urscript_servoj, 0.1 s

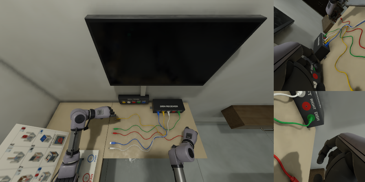R joints -24 1 111 -53 -51 23, 350 -397 69, 3 -65 -76, 96 -18 20, 10, tips 16 29 108, 22 64 110, 5 43 74, -11 40 66, -27 38 59. L joints 7 19 113 69 -85 -70, 477 189 143, 31 -27 -91, -8 95 -30, 10, tips 16 -29 108, 22 -64 109, 5 -43 74, -11 -40 66, -27 -38 59. Torso joints 466. Base. Head 0 55. Camera 232 0 809, 57 0 -82, 0 -100 0
servoj([-0.4156, 0.0117, 1.9351, -0.9295, -0.8904, 0.3955]) # right
rq_move(228) # right
set_thumb([0.016, 0.029, 0.108]) # right
set_index([0.022, 0.064, 0.110]) # right
set_middle([0.005, 0.043, 0.074]) # right
set_ring([-0.011, 0.040, 0.066]) # right
set_little([-0.027, 0.038, 0.059]) # right
servoj([0.1266, 0.3295, 1.9713, 1.2034, -1.4785, -1.2133]) # left
rq_move(229) # left
set_thumb([0.016, -0.029, 0.108]) # left
set_index([0.022, -0.064, 0.109]) # left
set_middle([0.005, -0.043, 0.074]) # left
set_ring([-0.011, -0.040, 0.066]) # left
set_little([-0.027, -0.038, 0.059]) # left
set_torso([0.466])
set_base([0.000, 0.000, 0.0000])
set_head([-0.0015, 0.9587])

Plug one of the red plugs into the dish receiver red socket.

servoj([-0.3885, 0.0220, 1.8402, -1.0174, -0.9416, 0.5261]) # right
rq_move(229) # right
set_thumb([0.016, 0.028, 0.108]) # right
set_index([0.022, 0.063, 0.110]) # right
set_little([-0.027, 0.037, 0.059]) # right
servoj([0.1252, 0.3287, 1.9725, 1.2029, -1.4786, -1.2129]) # left
rq_move(228) # left
set_middle([0.005, -0.043, 0.075]) # left
set_little([-0.027, -0.038, 0.060]) # left
